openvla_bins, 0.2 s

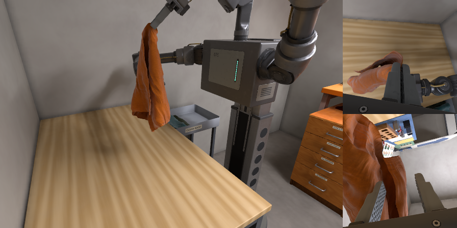R -54 -66 793, 35 60 -72, 93 -14 34, 46. L -54 -290 617, -70 62 35, -13 -59 80, 2. Base. Camera 1320, 0 -92 -39

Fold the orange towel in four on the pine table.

132 131 120 124 134 129 107 128 128 128 128 128 128 1 128 128 128
